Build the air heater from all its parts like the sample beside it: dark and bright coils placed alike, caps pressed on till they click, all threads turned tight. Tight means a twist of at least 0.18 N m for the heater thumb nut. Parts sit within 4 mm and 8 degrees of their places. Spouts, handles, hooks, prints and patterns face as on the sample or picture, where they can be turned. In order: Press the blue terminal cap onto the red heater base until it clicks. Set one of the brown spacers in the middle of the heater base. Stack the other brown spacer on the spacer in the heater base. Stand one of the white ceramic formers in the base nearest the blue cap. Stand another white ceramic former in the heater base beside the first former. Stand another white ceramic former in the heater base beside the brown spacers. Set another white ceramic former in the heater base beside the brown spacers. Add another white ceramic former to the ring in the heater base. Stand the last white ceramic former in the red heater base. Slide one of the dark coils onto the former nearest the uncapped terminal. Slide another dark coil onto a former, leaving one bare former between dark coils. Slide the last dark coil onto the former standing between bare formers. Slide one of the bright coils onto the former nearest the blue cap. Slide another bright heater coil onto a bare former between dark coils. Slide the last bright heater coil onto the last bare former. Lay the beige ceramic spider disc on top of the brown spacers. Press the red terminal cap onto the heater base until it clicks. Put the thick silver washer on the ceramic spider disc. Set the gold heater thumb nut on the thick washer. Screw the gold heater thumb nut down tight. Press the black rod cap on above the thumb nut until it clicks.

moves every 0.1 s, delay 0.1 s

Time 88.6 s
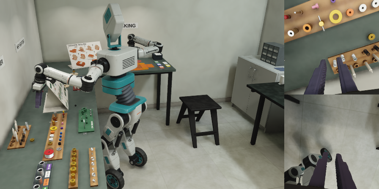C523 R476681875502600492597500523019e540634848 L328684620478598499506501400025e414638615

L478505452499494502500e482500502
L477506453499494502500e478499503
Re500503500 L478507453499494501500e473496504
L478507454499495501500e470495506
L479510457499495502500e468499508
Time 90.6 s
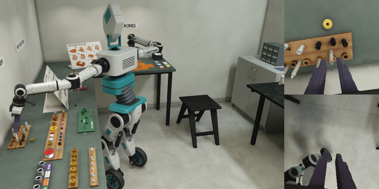C523 R476681875502600492597500523019e540633848 L310704580476597494522500403025e393638620

L500514500
L500509500
L500504500
hold
hold
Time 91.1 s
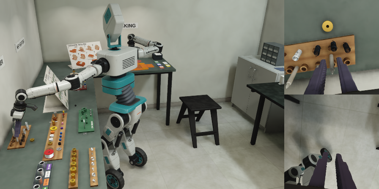C523 R476681875502600492597500523019e540633848 L310710580476597494522500403025e392638620

L500500500500500500484
hold
hold
hold
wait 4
L500494500
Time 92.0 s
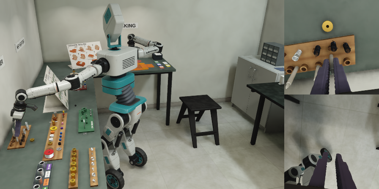C523 R476681875502600492597500523019e540633848 L310710580476597494522500403010e392638620

L500485500
L500473500
L500463500e499497500
L501457501e499497500
L501455503500501500500e497496500
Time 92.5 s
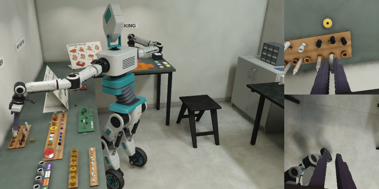C523 R476681875502600492597500523019e540633848 L311697580476597494522500403010e393637620

L505457512500503500500
L510463523500506499500
L517476534500508499500
L520490544500511499500
L522498549501512499500e529507494
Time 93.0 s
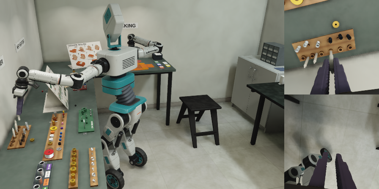C523 R476681875502600492597500523019e540633848 L317678595476597497510499400010e402635617

L522501550501512499500e526510496
L522501550501512498500e523506497
L522501551502513498500e518504498
L522501551502513498500e515506499
L522500550501512499500e511506500
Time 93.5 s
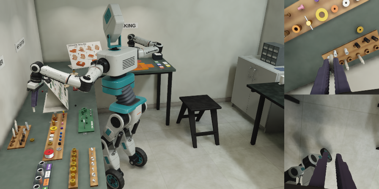C523 R476681875502600492597500523019e540633848 L328678619477597501489499401010e413639615

L521501550501512499500e509504500
L521501551501512498500e509496499
L521501552501512498500e507491499
L520501552501513498500e499493500
L519501551501513499500e495499500
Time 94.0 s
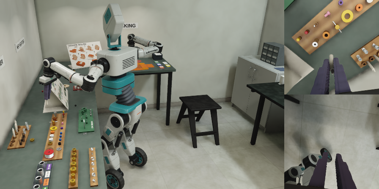C523 R476681875502600492597500523019e540633848 L341678649480598506465498406010e418637615

L519500552501512499500e489501500
L518500552501512499500e482500501
L516501552501512499500e476498502
L514501553502512499500e468496505
L512500553501513499500e461495506
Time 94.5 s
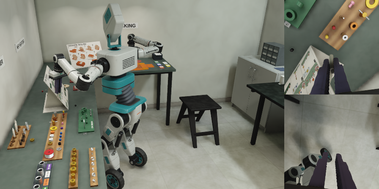C523 R476681875502600492597500523019e540633848 L349678675482598510446499416010e411637616

L510500553501513499500e454495511
L508500553501512499500
L505500553501511500500
L504500553501512500500
L502501553501512500500
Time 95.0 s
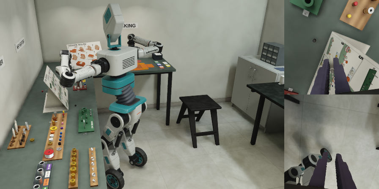C523 R476681875502600492597500523019e540633848 L354678704486598514428499430010e384634624

L501500554502511500500
L500500554502511500500e456495542
L500500553501512501500
L499500553501512501500
L500501553501511500500
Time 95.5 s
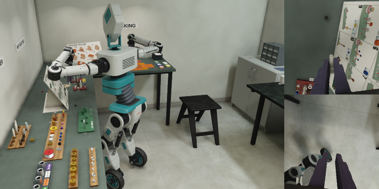C523 R476681875502600492597500523019e540633848 L354678734489598518415499448010e356632647

L499500553502511500500
L499500553502511501500e482495547
L499500553502511501500e486495547
L498499553502512501500
L498500552502512500500
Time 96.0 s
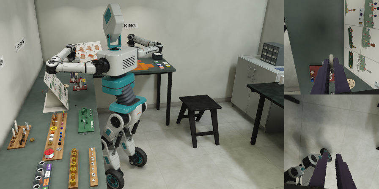C523 R476681875502600492597500523019e540633848 L354678764493597521405500467010e344630675

L498500552501511500500
L497501553501511501500
L497504551502511501500
L498514541502509500500
L498523530502507500500
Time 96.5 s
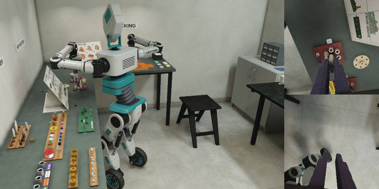C523 R476681875502600492597500523019e540633848 L353680792498597523401500488010e342630702

L498530518
L498535508501501501500
L499536503
L500534500
L500525499
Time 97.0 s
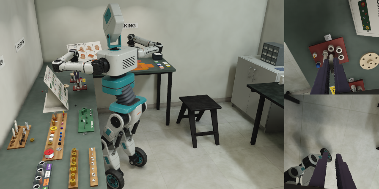C523 R476681875502600492597500523019e540633848 L353698799498597524400500493010e343639709

L500516499
L499508500
L499503500
hold
L500500500
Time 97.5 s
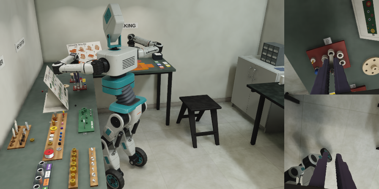C523 R476681875502600492597500523019e540633848 L353704799498597525400500493010e343643708

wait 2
L500503500
L500507500
L500508500
L500508500
L501508500
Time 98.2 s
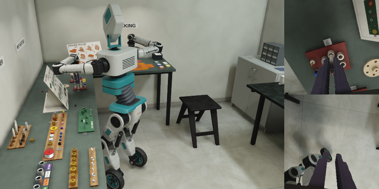C523 R476681875502600492597500523019e540633848 L353707799498597525400500493010e343644708

L501507500
L500506500
L500505500
L500503500
hold
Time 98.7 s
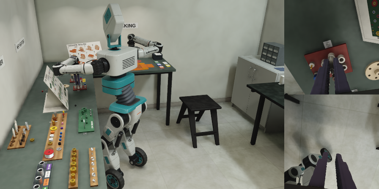C523 R476681875502600492597500523019e540633848 L353710799498597525400500493010e344646708

hold
L500500500500501500506
hold
hold
hold
hold
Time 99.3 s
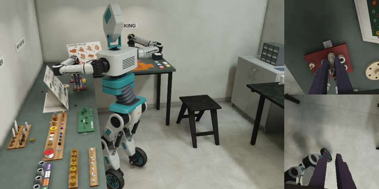C523 R476681875502600492597500523019e540633848 L353711799498597525400500494016e344646708

hold
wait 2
L500494500
L500485500
L500471499
L500461495
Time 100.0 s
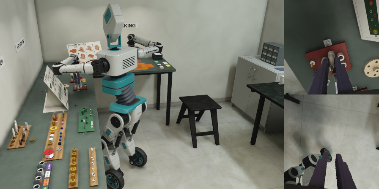C523 R476681875502600492597500523019e540633848 L353706799498597525400500494016e343645708

L501461484499501500500
L502466471498503500509
L502478458497505499500
L503492449497506499500
L503499445497506500500e500498453
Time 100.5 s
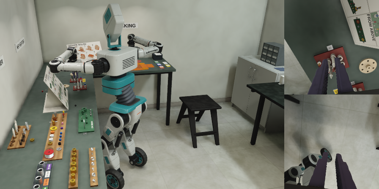C523 R476681875502600492597500523019e540633848 L354689784500597522400500499016e342636698

L503501444496506500500e503498451
L504501444496506500500e507498452
L504501444496506499500
L503501444496506499500
L503502444496506500500
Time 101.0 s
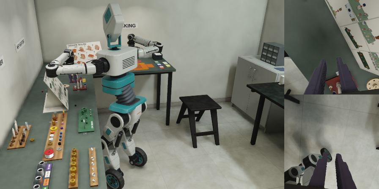C523 R476681875502600492597500523019e540633848 L355688753501599517401500510025e345635671

L503502444496506500500
L503501445496506500500
L503500445496506500500
L503500444497506500500
L503500444497506500500
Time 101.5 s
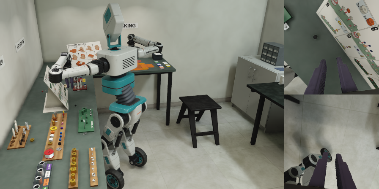C523 R476681875502600492597500523019e540633848 L357689722502599511402500522025e359635644

L503501445496506500500
L503501445496506501500
L502500445496506501500e551500470
L503500445496506501500e552502476
L503500445497506501500e554502482
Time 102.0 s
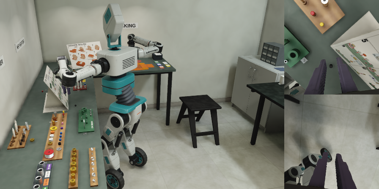C523 R476681875502600492597500523019e540633848 L359689691501600505406500533025e387634622

L502500445497506501500
L502500444496506501500
L501500445496506501500
L499500446497506501500
L495500445496506501500e531490501
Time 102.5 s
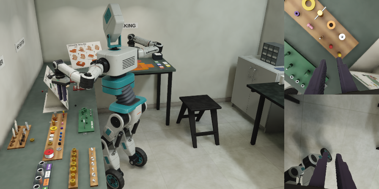C523 R476681875502600492597500523019e540633848 L360689661500600501410499543025e416634615

L490500446496507501500e522491501
L484500448496507502500e510497501
L479500449497506502500e501500500
L473500452497506502500e491500499
L468500455497506502500e482498499
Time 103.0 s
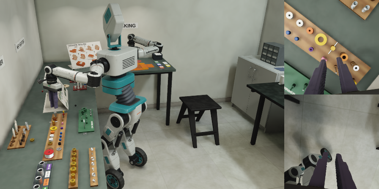C523 R476681875502600492597500523019e540633848 L352689631497600496416500554025e426632616

L463500459496506502500e475499499
L459500462496505502500
L455500466497505502500
L454500468498505502500
L453500470497505503500e458502507
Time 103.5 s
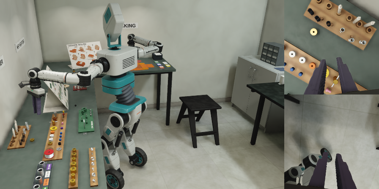C523 R476681875502600492597500523019e540632848 L331689609494600492422500562025e412631616

Re499502501 L452500470497505503500e455505510
L451500471497505502500e451506515
L453503472497505503500
L463514479
L475523487498502502500
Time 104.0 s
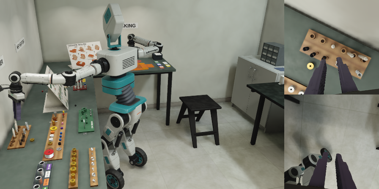C523 R476681875502600492597500523019e540633848 L307690593490599490427500569025e386633622

L486522494
L494516499
L498509501
hold
hold
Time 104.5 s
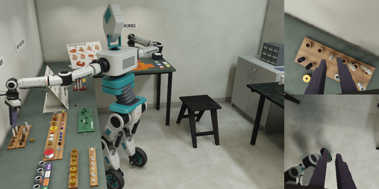C523 R476681875502600492597500523019e540633848 L302699590489599488428500570025e379634626

hold
hold
hold
L499500501
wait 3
L500506499
L501512498
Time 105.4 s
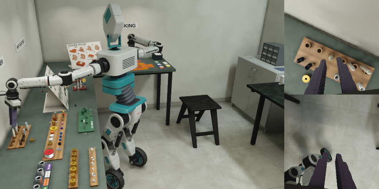C523 R476681875502600492597500523019e540633848 L302699590489599488428500570025e379634626

L500517499
L500519499
L500517500
L500514500
L500508500
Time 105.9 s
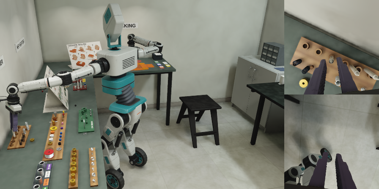C523 R476681875502600492597500523019e540633848 L302708590489599488428500570025e379635627

L500504500
hold
hold
L500500500500500500484
hold
hold
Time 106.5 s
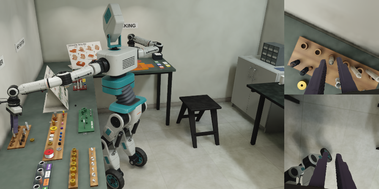C523 R476681875502600492597500523019e540633848 L302710590489599488428500570025e378635627

hold
hold
hold
L500493500
L500485500
L500473500
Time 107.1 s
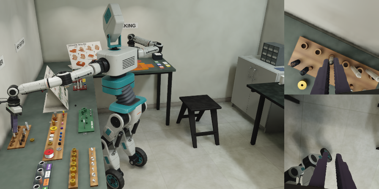C523 R476681875502600492597500523019e540633848 L302708590489599488428500570010e379635627

L500461500
L501455501
L503454504500499499500
L509457513500496499500
L516464523500492500500
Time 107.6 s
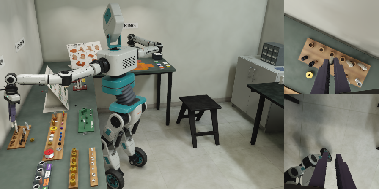C523 R476681875502600492597500523019e540633848 L302688591489599489428500569010e378633627

R500500500 L524478531500488500500e529500485
L529493540500486500500e532504484
L531500545500485499500e530502488
L532502547501485499500e524500491
L533502546502484499500e523498493
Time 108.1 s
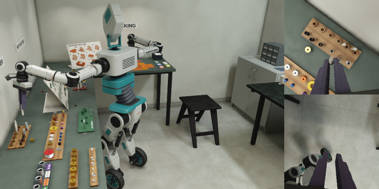C523 R476681875502600492597500523019e540633848 L315678609491598485414500552010e393633620

L532501545502484499500e521489495
L532501545501485499500e518481497
L532501546501485499500e515477499
L532501547502484499500e512474501
L532501546502484499500e507480502
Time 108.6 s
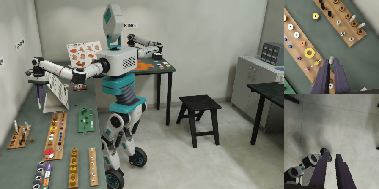C523 R476681875502600492597500523019e540633848 L333678633495598483403500525010e404626617

L532501546502485499500e503486502
L532501546502485499500e499487503
L533502546501484499500e491495503
L532502547501484499500e483506502
L529501548502484499500e473510505
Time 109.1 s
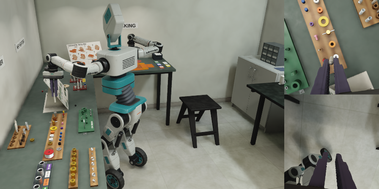C523 R476681875502600492597500523019e540633848 L350678658500599483400499495010e405618618

L527501549501484499500e462514508
L523501551501484499500e449521515
L518501550501484499500e441530523
L511501537501488498500
L505501522501493498500
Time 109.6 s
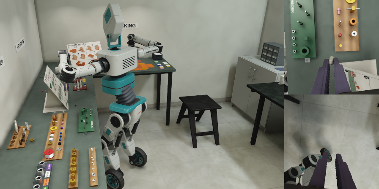C523 R476681875502600492597500523019e540632848 L363678685504599484406498466010e381629625

L503501514501495499500
L502500513501496500500
L501500514501497500500
L501500514500497500500
L502500513500496500500
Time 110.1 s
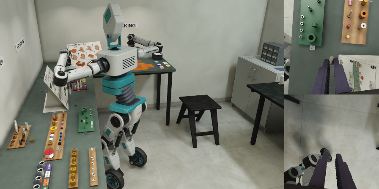C523 R476681875502600492597500523019e540633848 L365678694507599486410500457010e369636633

L502500514500495500500
L500500527500492499500
L497500545501487500500e466494538
Re500498499 L493500553500485500500e467488545
L491500553500485500500e473483544
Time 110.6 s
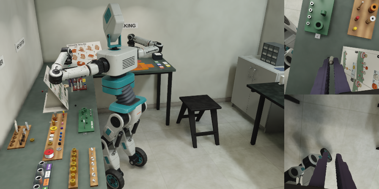C523 R476681875502600492597500523019e540632848 L365678708509599487417500444010e357636646

L489500553501485500500e479479543
L488499553501485500500e483480543
L488500553501484501500e486485544
L488501554501485501500
L488500554502485500500
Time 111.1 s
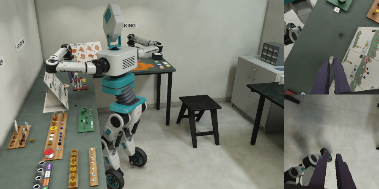C523 R476681875502600492597500523019e540632848 L359678738513599489437499422010e345626672

L488500554502485500500
L487501554501485500500
L488501554501485500500
L488501554501485500500
L488500554501485501500
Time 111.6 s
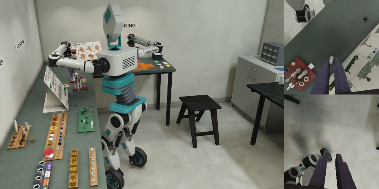C523 R476681875502600492597500523019e540632848 L352678767515599493462499407010e342624698

L488501554501485501500
L488502554502485500500
L489511547502487500500
L491521537501489500500
L494530524501493500500
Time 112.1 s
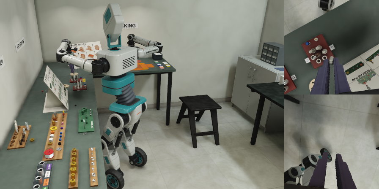C523 R476681875502600492597500523019e540632848 L346680796516599498489499401010e349624724

L497536512501497500500
L498539504
L499537501
L500529500
L500519500
